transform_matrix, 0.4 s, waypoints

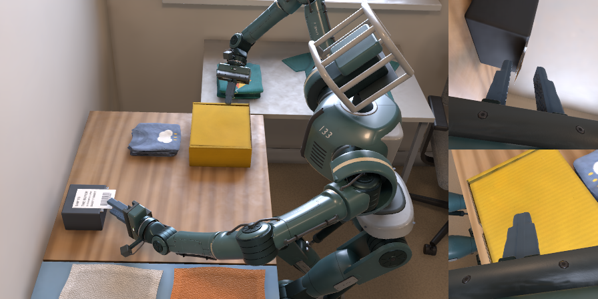R 374 -313 149, 19 74 -64, 97 -25 -1, 0. L 709 124 80, 78 -63 -6, 8 0 100, 30. Base. Camera 432 1168 1220, -3 -75 -66, -100 1 3
right matrix: 0.167 0.967 0.192 0.374 0.617 -0.254 0.745 -0.313 0.769 -0.006 -0.639 0.149; gripper: 0.000
left matrix: 0.624 0.076 0.778 0.709 0.780 0.004 -0.626 0.124 -0.051 0.997 -0.057 0.080; gripper: 0.030
base: 0.000 0.000 0.000

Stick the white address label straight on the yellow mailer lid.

right matrix: 0.163 0.968 0.193 0.401 0.605 -0.252 0.755 -0.338 0.779 -0.007 -0.627 0.166; gripper: 0.001
left matrix: 0.625 0.076 0.777 0.721 0.779 0.003 -0.627 0.114 -0.050 0.997 -0.058 0.078
